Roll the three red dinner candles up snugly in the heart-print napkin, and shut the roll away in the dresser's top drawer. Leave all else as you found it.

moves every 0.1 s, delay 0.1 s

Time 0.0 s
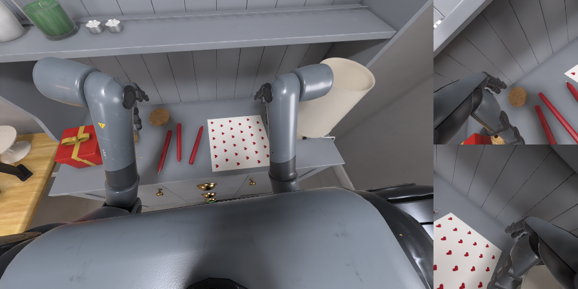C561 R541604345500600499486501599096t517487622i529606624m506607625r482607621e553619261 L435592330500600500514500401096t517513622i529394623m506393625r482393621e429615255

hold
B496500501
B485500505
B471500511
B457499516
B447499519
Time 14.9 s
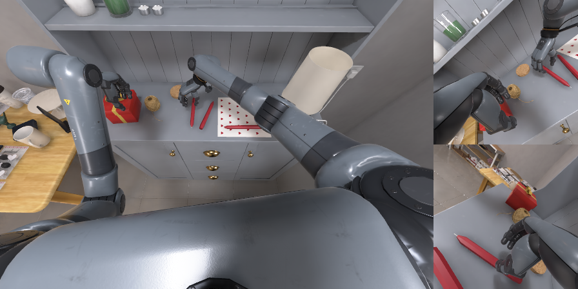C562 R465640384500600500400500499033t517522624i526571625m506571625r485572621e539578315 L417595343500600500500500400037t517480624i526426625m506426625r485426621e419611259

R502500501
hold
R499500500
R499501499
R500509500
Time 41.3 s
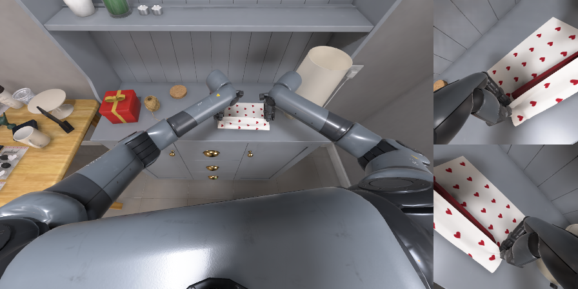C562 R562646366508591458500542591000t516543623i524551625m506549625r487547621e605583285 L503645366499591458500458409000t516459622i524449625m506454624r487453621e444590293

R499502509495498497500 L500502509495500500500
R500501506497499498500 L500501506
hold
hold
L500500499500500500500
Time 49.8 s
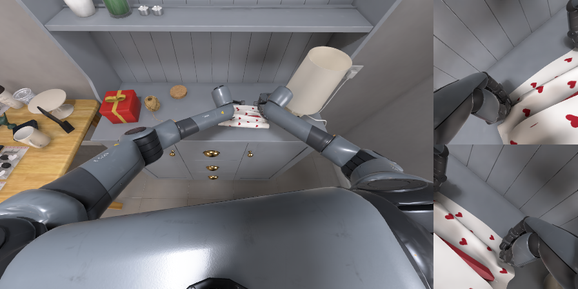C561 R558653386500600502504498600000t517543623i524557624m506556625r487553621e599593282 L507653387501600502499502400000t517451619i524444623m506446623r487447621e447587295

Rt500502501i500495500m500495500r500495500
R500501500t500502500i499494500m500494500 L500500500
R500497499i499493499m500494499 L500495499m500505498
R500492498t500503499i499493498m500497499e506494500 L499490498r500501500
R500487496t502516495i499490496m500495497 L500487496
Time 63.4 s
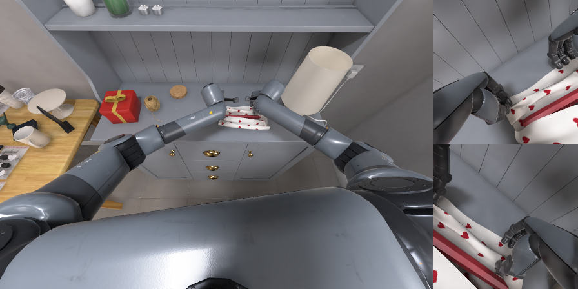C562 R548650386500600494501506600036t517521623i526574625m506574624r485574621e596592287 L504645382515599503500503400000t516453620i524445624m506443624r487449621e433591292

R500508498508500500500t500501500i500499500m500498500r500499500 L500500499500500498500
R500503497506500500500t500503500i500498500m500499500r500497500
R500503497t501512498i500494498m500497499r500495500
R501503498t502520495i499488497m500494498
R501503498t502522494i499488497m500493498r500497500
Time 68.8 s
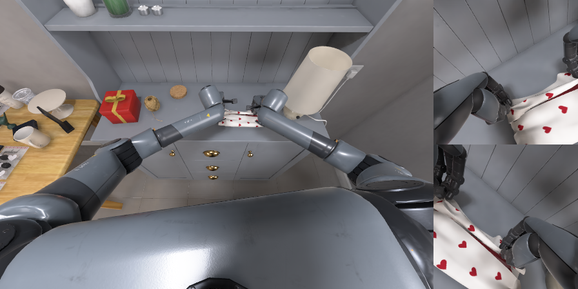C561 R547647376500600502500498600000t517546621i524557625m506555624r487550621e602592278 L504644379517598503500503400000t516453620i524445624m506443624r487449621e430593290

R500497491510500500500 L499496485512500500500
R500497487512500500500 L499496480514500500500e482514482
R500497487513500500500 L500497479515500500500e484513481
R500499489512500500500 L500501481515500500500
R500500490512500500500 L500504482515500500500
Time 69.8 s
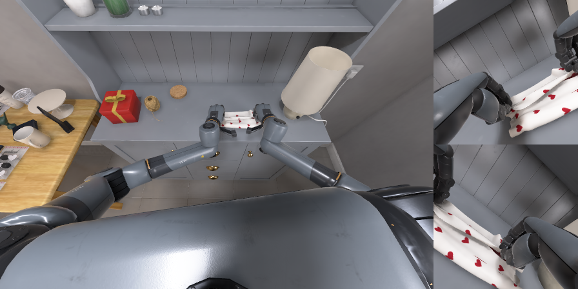C561 R547645367500592539500461592000t517546621i524557625m506555624r487550621e603599257 L504644364517588545500546411000t516454620i524445624m506443624r487449621e421605272

R500501493508500500500 L500504490509500500500t505481490i499515493
R500501495 L500502493
hold
Li499513494
R500501501 L500501501500500500500t505481491
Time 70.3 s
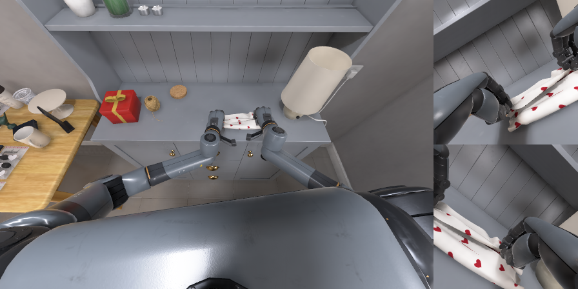C561 R547645364500588547500453588000t517546621i524557625m506555624r487550621e601602250 L504645361517583553500554416000t515453620i524450622m506443624r487449621e420608268

hold
hold
Lm500509496
hold
hold
hold
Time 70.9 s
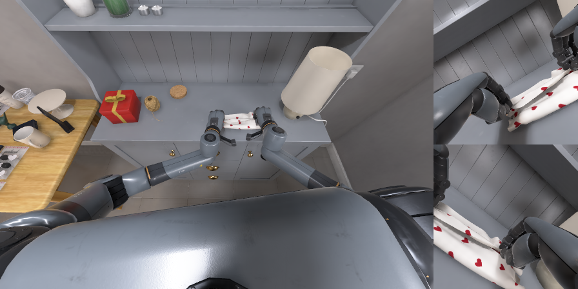C561 R547645364500588547500453588000t517546621i524557625m506555624r487550621e601602250 L504645361517583553500554416000t515453620i524449623m506443624r487449621e420608268

hold
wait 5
L500499501499500500500t505484493i499510496m500508497
L500498503498500501500t503496498i500503498m500504498r500496500
L500497504497499501500t502510502i501493501m500498500r499493500
L500498503497499501500t502512503m500499500r499493500
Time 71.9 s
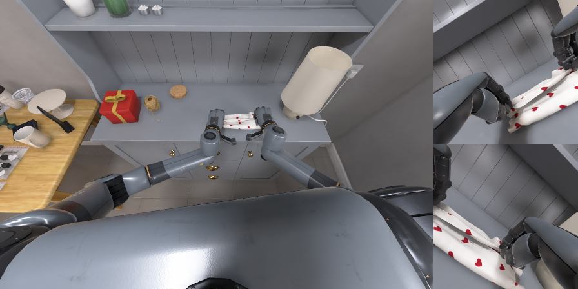C561 R547645364500588547500453588000t517546621i524557625m506555624r487550621e601602250 L504645362517584552499553415000t515454621i524447623m506443624r487448621e420607268

L501498503497500501500t502519503i501490501m500493500r499492500
L500498503497500501500t501509502i500496501m500497500r500495500
L500498504497499501500t500509500i501492500m500493500r499492500
L500498504497499501500t500502500i500497500m500498500r500496500
L500498503t500506500i501493500m500493500r499492500
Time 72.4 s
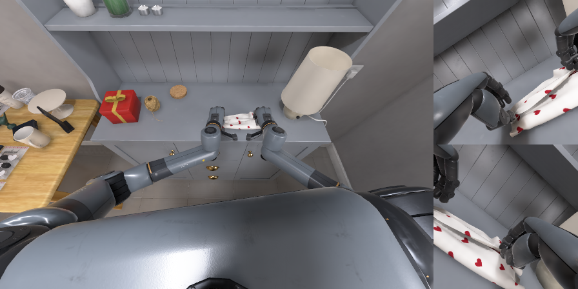C561 R547645364500588547500453588000t517546621i524557625m506555624r487550621e601602250 L504644364515587547500548412018t517471623i525436624m506436624r486436621e421607270

L500498503498500501500t500502500i500498500m500497500r500497500e500496506
L500498503497499501500t500507500i501493500m500493500r499493500
L500498504496499501500t500502500i500498500m500498500r500498500
L501498504497500501500t500507500i501493500m500493500r499493500
L501498503497500501500t500502500i500498500m500498500r500498500
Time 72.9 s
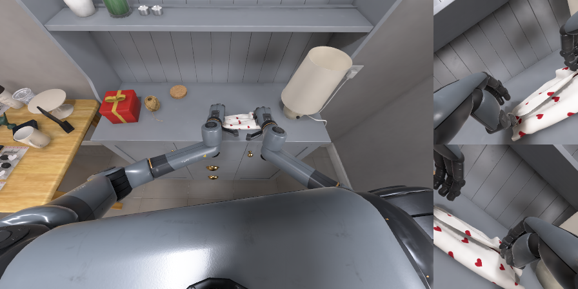C561 R547645364500588547500453588000t517546621i524557625m506555624r487550621e601602250 L504643365513590543500543410030t517477623i526430624m506430624r485429621e422605273

L500499503497499501500t500507500i501493500m500493500r499493500
L500499504497499501500t500502500i500498500m500498500r500498500
L501499504497500501500t500507500i501493500m500493500r499494500
L501498503498500501500t500506500r500495500
L500499502
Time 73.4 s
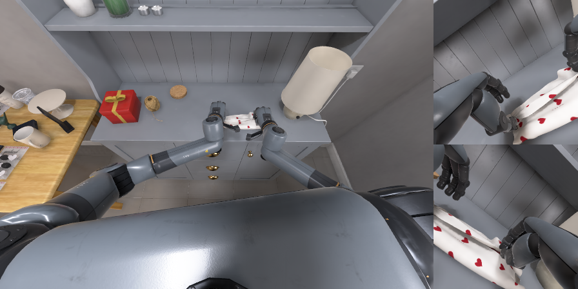C561 R547645364500588547500453588000t517546621i524557625m506555624r487550621e601602250 L504643367511592538500538408045t517484623i526422624m506422624r485422621e424604275

hold
hold
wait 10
R500499501
R500498502t503515493i499486494m500495497r500501500
R500498503498500500500t501502499i500495497m500500499r499506500
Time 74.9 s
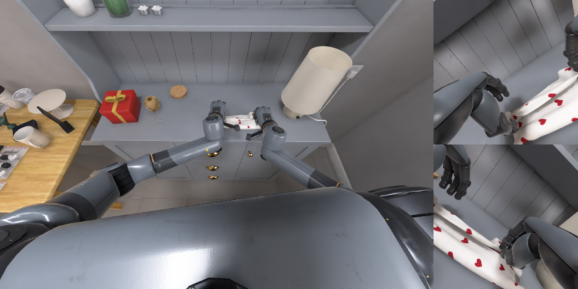C561 R547645365500588547500453588000t517546621i524557625m506555624r487550621e601602250 L504643368510592538500538407051t517487623i527420624m506419624r484419621e424604276

R500498503497500500500t500492502i500501499m500503500r499508500
R500498503497500500500t500484503i501507500m500508501r499512500
R500498503497500500500t500486503i500503500m500505501r500505500
R500497503495500500500t500487502i501508501m500508501r499507500
R501496503493500500500t500496500i500502500m500502500r500502500 L500500500499500500500
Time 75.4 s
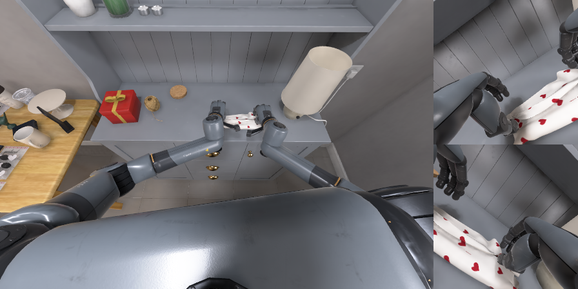C561 R548644366500591542500458591013t517532623i525561624m506561625r486561621e602601253 L504643368510592538500538407051t517487623i527420624m506419624r484419621e424604276

R502497504491500500500t500494500i501507500m500507500r499507500e509488517 L500499500497500499500
R503497504490500500500t500499500i500501500m500501500r500502500e510486520 L500497500495500499500
R503497504488500500500t500494500i501506500m500506500r499507500e508487520 L501497501494500499500
R503498504488500500500t500498500i500502500m500502500r500502500e506488519 L502497501492501499500
R503498504488500500500t500493500i501507500m500507500r499507500 L503498502490501499500
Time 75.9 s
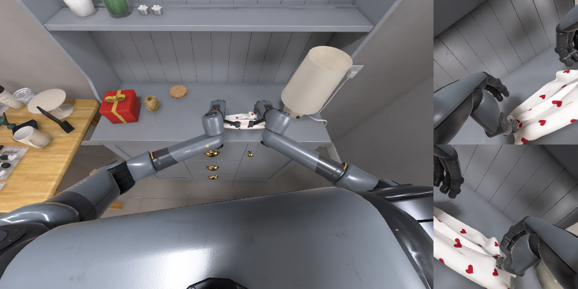C561 R549643368500597525500475597027t517525624i525568625m506568625r485569621e606595262 L504642367512595530500530405052t517487623i527420624m506419624r484419621e424603277

R504499504488500500500t500499500i500502500m500502500r500501500 L503500503488500499500
R504499504487500500500t500494500i501506500m500506500r499506500 L505501504485500499500
R505500504487500500500t500498500i500501500m500501500r500502500 L506501504483500499500
R504501504487500500500t500493500i501506500m500507500r499507500 L506501505483500498500e512487517
R504502505487500500500t500498500i500501500m500501500r500501500 L505503505483500498500
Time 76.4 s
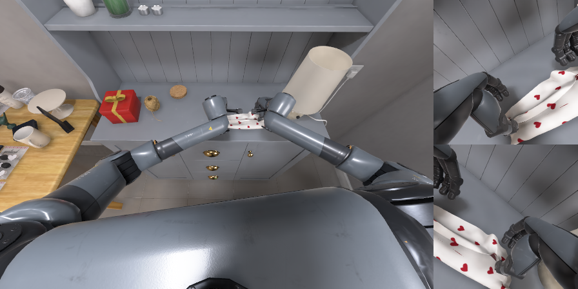C561 R551643369500600502500498600038t517520624i526574625m506574625r485574621e608589272 L507642368515599505500505400052t517487623i527419624m506419624r484419621e429599283

R503503505488500500500t500494500i501506500m500506500r499506500 L504504504484500499500
R503503505488500500500t500499500i500502500m500501500r500501500 L504504503484500499500
R502504505487500500500t500493500i501507500m500507500r499507500 L504504502485500498500
R502504504486500500500t500493500i501506500m500506500r499506500 L504503502485500498500
R501505502484500500500t500494500 L503504502486500499500
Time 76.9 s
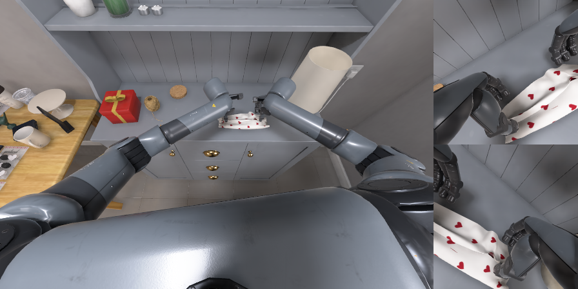C561 R552645371500598478501522598051t517513624i527581625m506581625r484581621e604586282 L509645369518595475500475403052t517487623i527419624m506419624r484419621e436593291

R500506501482499500500 L502504502487500499500
R500506500483499500500 L501504501487500500500
R499505499486500500500 L500503500489500500500
R500503497491500500500 L500503500491500500500
R500501494495500500500 L500502500493500500500
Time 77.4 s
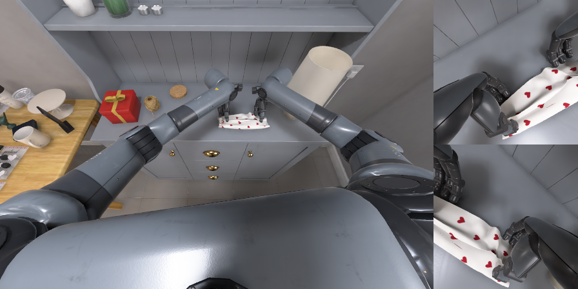C562 R553648370499587451500549587059t517509624i527584625m506585625r484585621e597585292 L510647369519587454499453412052t517487623i527419624m506419624r484419621e446587295

R500499492 L500501498495500500500
R500499491 L500500497
hold
L499500499
hold
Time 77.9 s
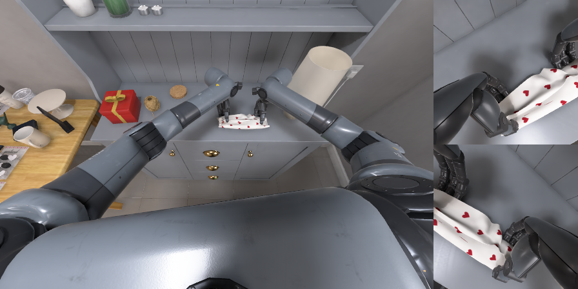C561 R553647367500586449500551586059t517509624i527584625m506585625r484585621e598585292 L510647368519584449499448415052t517487623i527419624m506419624r484419621e449584297

hold
R500500499
hold
L500500500
hold
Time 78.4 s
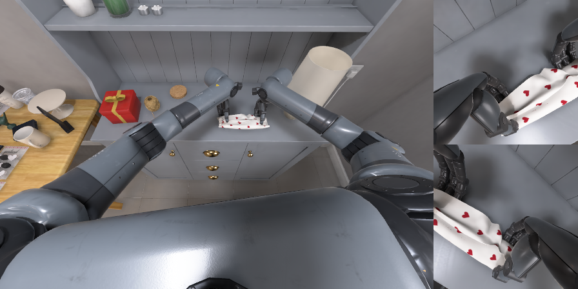C561 R553647367500586449500551586059t517509624i527584625m506585625r484585621e598585292 L510647368519584449499448415052t517487623i527419624m506419624r484419621e449584297

hold
hold
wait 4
R500500504 L500498500
R500500507t500502500r500498500 L500495499501500500500t500499500i500501500m500501500r500501500
R499499508t500501500i500499500m500499500r500499500 L500494499502500500500
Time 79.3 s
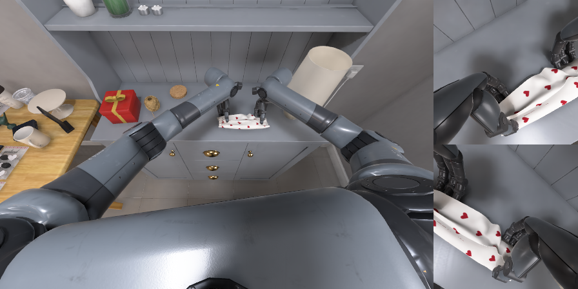C561 R553648368500586449500551586059t517509624i527584625m506585625r484585621e597585292 L510647368519584449499448415052t517487623i527420624m506419624r484419621e449584297

R499499507r500498500 L499495499502500500500t500498500i500502500m500502500r500502500
R498499506t500505500i500498500r500495500 L500494498503500500500t500495500m500501500
R499500504t500501500m500498500r500499500 L500494496504500500500t500498500i500502500m500502500r500502500
R498500504t500504500i500497500r500496500 L499494495506500501500t500496500i500503500r501506500
R498500503t500499500i500499500m500499500r500501500 L499494494507500500500t500490499i500506500m500504500r501506500
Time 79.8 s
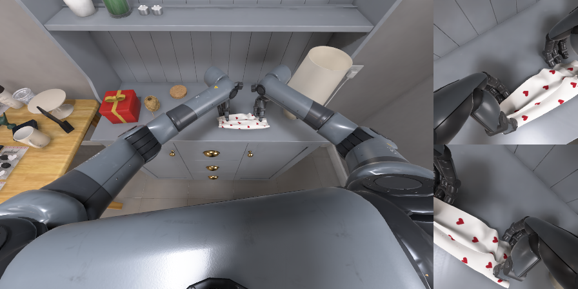C562 R552647371500586449500551586054t517512624i527583625m506583625r484581621e595585295 L510644367519587454499453412046t517484623i526422624m506421624r485421621e445587296

R497500503r500501500 L499496492507500500500t500499500i500501500m500501500r500503500
R497500503t500499500m500499500 L500498491508500500500t500493499i500504499m500503499r500504500e484509493
R496500502 L500499491508500500500t500503500i500499500m500501500r500499500
R495500502r500499500 L500499491507500500500t500501500i500501500m500502500r500499500
R494500501t500501500i500499500 L500499493506500500500t500499500m500500501r500503500
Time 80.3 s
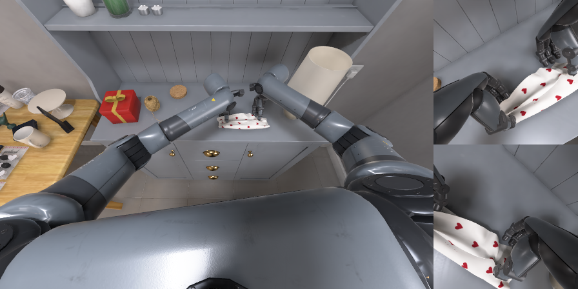C562 R550648373500586449500551586053t517512624i527582625m506582625r484582621e593585296 L510642364519593467500467406037t517478623i526426624m506425624r485426621e437592292

R495500501 L500501495505500500500t500501500m500501500r500499500
R497500501 L500501497t500497500i500501500r500504500
Lt500502501i500500501m500501500r500498500
hold
hold
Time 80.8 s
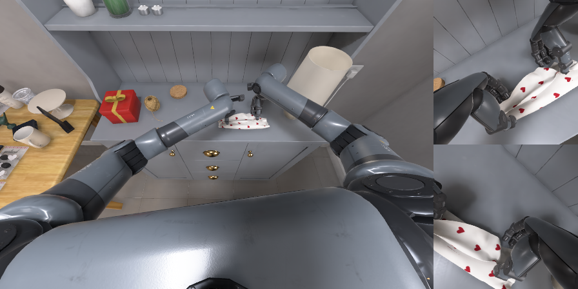C561 R549648373500586449500551586052t517512624i527581625m506582625r484581621e592586297 L510642362519594473500472404037t517479623i526426625m506426624r485427621e434594289

Lt500501500
hold
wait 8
L500501504495500500500t500498500i500503500r500505500
L500502508489500500500t500491499i499506499m500502500r501507500
L501502508487500500500t500495500m500505500r500504500
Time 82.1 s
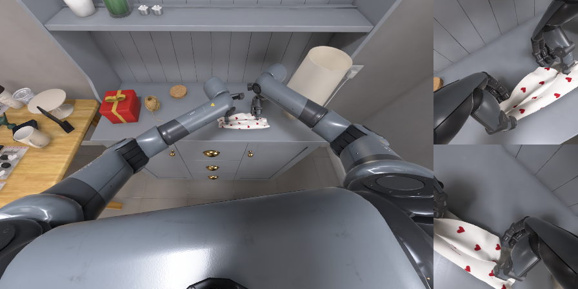C561 R549648373500586449500551586052t517512624i527581625m506582625r484581621e592586297 L510643363519593468500467405037t517480624i526427625m506426625r485428621e435594290

L501503505488500500500t500495500i499506500m500505500r500504500
L500502502490500500500t500497500i500503500m500505500
L500501500493500500500t500496500i500504500m500505500r500505500
Lt500496500i500503500m500505500
L500501500501500500500t500497500i500505500m500505500r500505500
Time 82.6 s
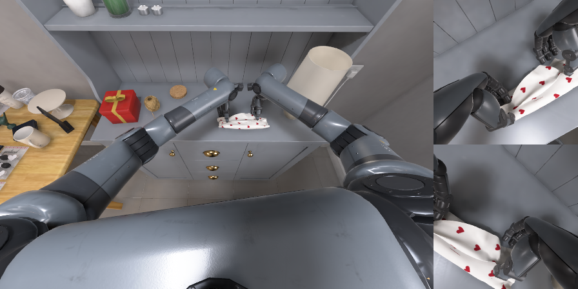C562 R549648373500586449500551586052t517512624i527581625m506582625r484581621e592586297 L510644364519585451500450413021t517472623i525435625m506433625r486435621e443588295

L499502500505500500500t500496500m500505500
L499503500509500500500t500497499m500501499r500505500
L500502499511500500500t501488497i499507498m500503499r500505500
L500501499511500500500t500497500i500505500m500505500
L500501500509500500500m500504501r500505500
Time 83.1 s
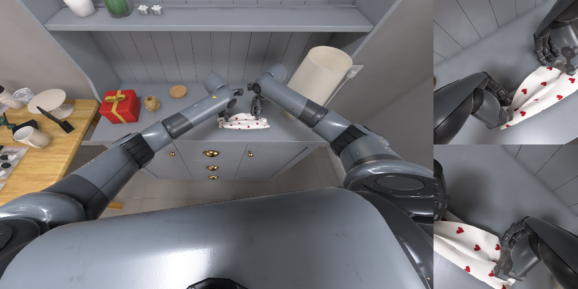C562 R549648373500586449500551586052t517512624i527581625m506582625r484581621e592586297 L510645365519591463500462407006t517463622i525442624m506439624r486442621e440591293

L500501501507499500500t499501502i500502501m500504501r500505500
L500501500504500500500t500498501i500504500m500505500r500505500
Lt500496500i500505500m500506500r500505500
Lt500494500i499505500m500506500r500505500
L500500500501500499500t500495500i500505500m500506500r500504500
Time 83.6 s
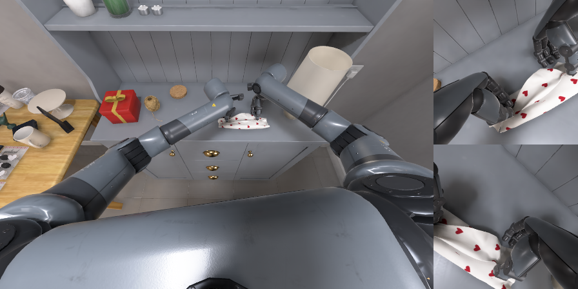C562 R549648373500586449500551586052t517512624i527581625m506582625r484581621e592586297 L510645365519594471500471404000t517462624i524447625m506447625r487449621e437594290

L500496499503499499500t500494500i500505499m500505500
L500493498506499498500t500492499
L499491496508500498500t501485495i499509497m500505497
L499491495509500498500t503474489i499516493m500509494e486505493
L500491494510499497500t505465483i498521490m500513493
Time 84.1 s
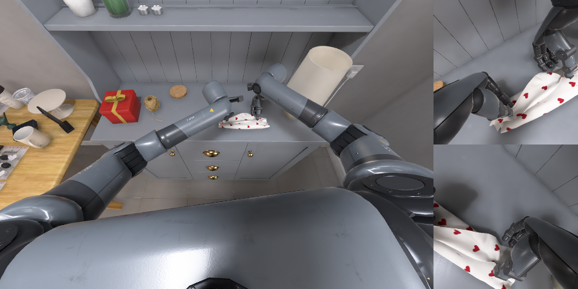C562 R549648373500586449500551586052t517512624i527581625m506582625r484581621e592586297 L510642364521596480499480402000t516461625i524449625m506449626r487452621e433596288

L501492493511499497500
R500500499 L501492492512500498500
L501493491511500498500
L501495492509500497500
L500497494507500498500
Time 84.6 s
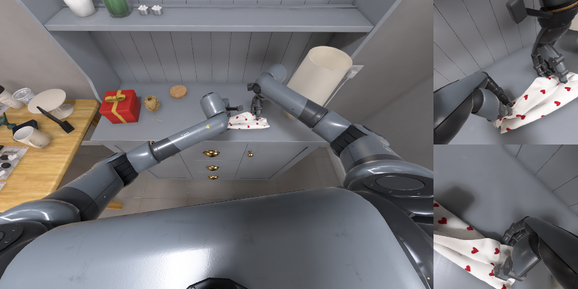C561 R549648373500586449500551586052t517512624i527581625m506582625r484581621e592586297 L511638361526597500500500400000t516459624i524449625m506449626r487452621e427600282

L500498497504500499500
hold
hold
hold
hold
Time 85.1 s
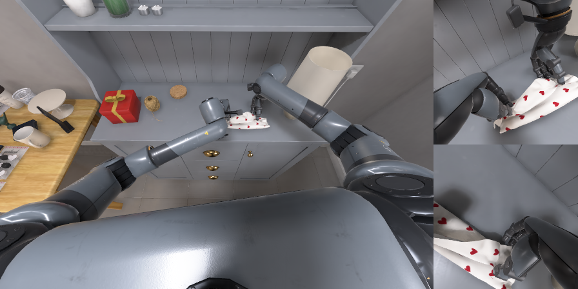C562 R549648373500586449500551586052t517512624i527581625m506582625r484581621e592586297 L511637360527596505500505400000t516459624i524450625m506450626r487452621e425602279

hold
hold
hold
hold
Lm500512493
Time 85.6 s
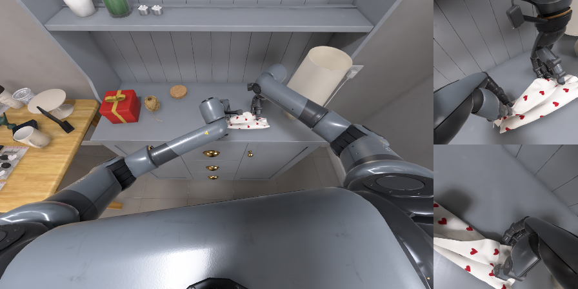C561 R549648373500586449500551586052t517512624i527581625m506582625r484581621e592586297 L511637360527596505500505400000t516459624i524450625m506450626r487452621e425602279

hold
hold
hold
hold
R496496500
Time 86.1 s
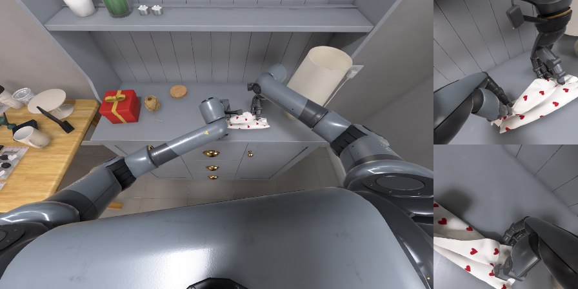C561 R549648373500586449500551586052t517512624i527581625m506582625r484581621e592586297 L511637360527596505500505400000t516459624i524450625m506450626r487452621e425602279

R491493499
R484493498
R479495498
R476497497
R475498497
